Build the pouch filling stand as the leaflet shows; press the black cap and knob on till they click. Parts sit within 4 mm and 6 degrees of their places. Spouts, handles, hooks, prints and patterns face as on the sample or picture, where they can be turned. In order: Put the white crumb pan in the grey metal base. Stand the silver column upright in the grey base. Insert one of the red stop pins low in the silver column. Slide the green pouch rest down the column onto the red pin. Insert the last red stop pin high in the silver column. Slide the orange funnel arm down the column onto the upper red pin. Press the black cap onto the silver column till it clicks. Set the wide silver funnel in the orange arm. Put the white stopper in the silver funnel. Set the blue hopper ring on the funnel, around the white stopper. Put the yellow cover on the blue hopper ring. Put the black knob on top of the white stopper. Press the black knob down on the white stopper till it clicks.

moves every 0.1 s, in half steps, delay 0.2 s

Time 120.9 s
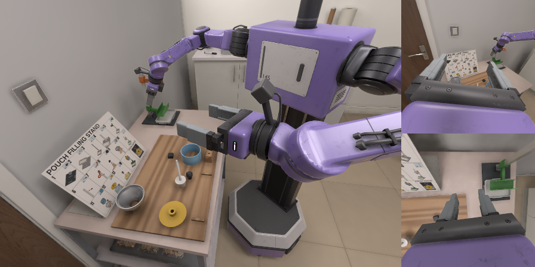C537 R428620473459589519507482598047e499557530 L495556336420507560560514579094e619529305

R536588409492494499500
R539588410492494499500e446508432
R541588412490494499500
R545590414488494499500
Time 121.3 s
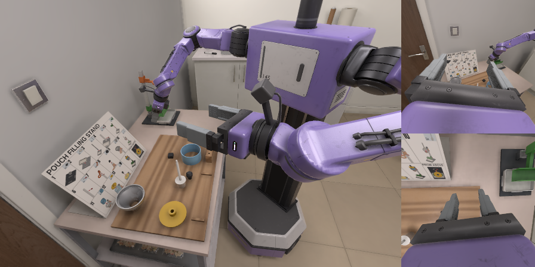C537 R435635456460590515504485599047e488555519 L495556336420507560560514579094e619529305

R547586418486494499500
R548582424484494501500
R543570436486496501500
R536558449488496501500
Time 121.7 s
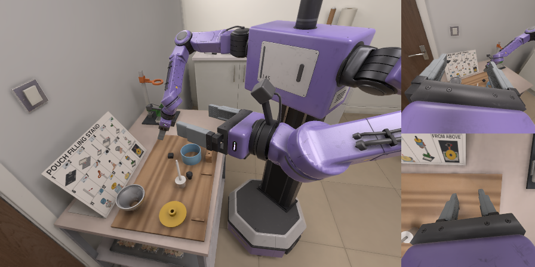C537 R443653438460591507500492600047e477560503 L495556336420507560560514579094e619529305

R525538464492498499500
R516524477494498499500
R507512489
R504506496
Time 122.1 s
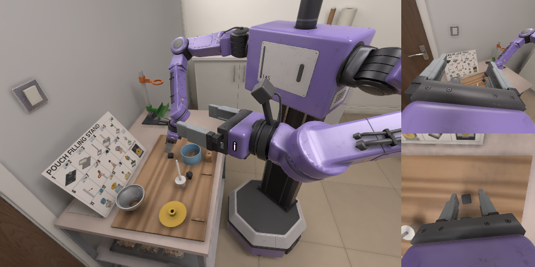C537 R449663429459591500498499600047e475564497 L495556336420507560560514578094e619529305

hold
hold
hold
hold
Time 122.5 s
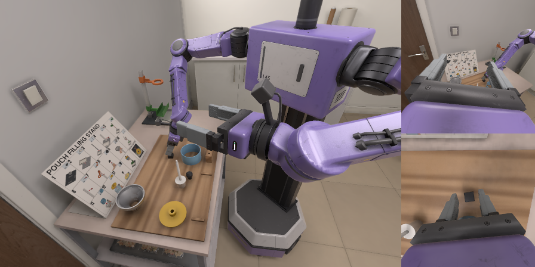C537 R450665428460591499497500600047e475564496 L495556336420507560560514578094e619529305

hold
R500520500500502502500
R500540500498504502500
R502552502500504500500
R500544500
R500528500
hold
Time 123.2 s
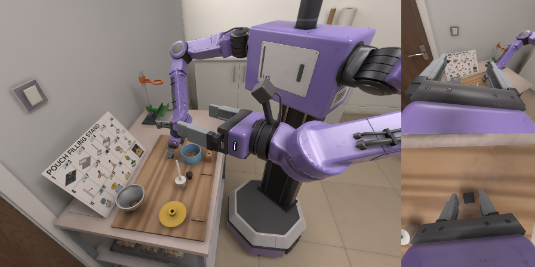C537 R450671429459591500499500600047e474568493 L495556336420507560560514578094e619529305

hold
R502500500498500500460
R500500500500500500460
R500500500500500500460
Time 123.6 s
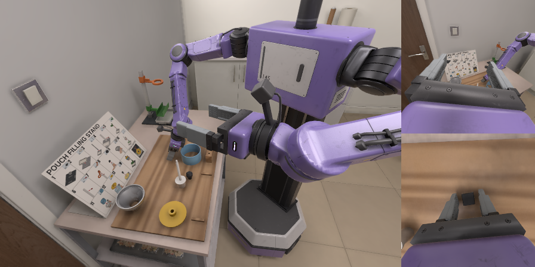C537 R450674428459591500500500600047e474569492 L495556336420507560560514578094e619529305

R500500500500500500474
hold
hold
hold
hold
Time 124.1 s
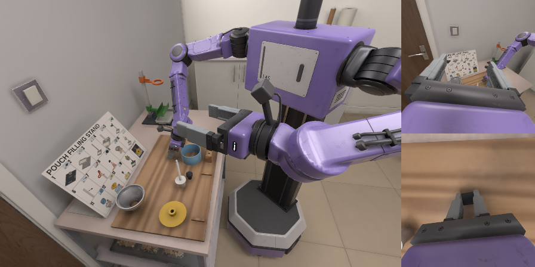C537 R450674428459591500500500600026e474569492 L495556336420507560560514578094e619529305

hold
R496474504
R493448511502500500500
R479422532504502500500
R466414553506504499500
R456412572508506499500
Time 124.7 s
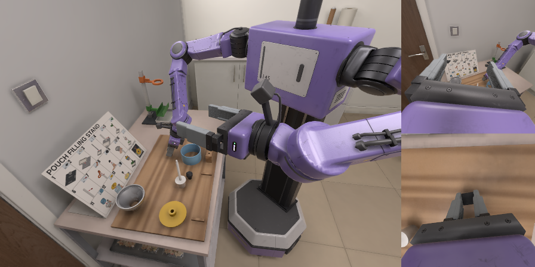C537 R449668430459591500500500600026e474566494 L494556336420507560560514578094e619529305

R453414580508506497500
R451418586508506497500
R451418588508504497500
R453420590508506499500
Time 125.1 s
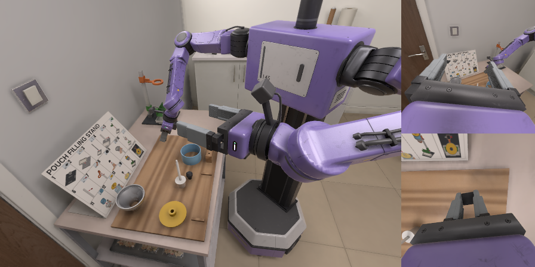C537 R441650444461592506503495600026e481558511 L495556336420507560560514578094e619529305

R455420590506506499500
R456422592506506499500
R458420592504506500500
R460420594504506500500
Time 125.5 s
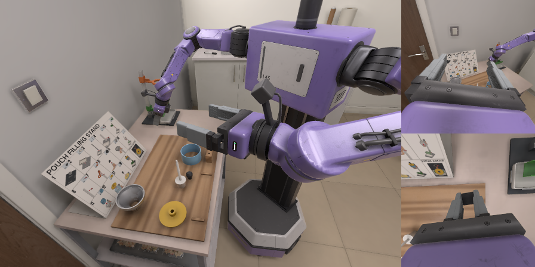C537 R434638459461592510506492599026e489556521 L495556336420507560560514578094e619529305

R462420594502506502500
R464420595e551500538
R468422595502504502500e547498530
R470422595500506502500e544500526
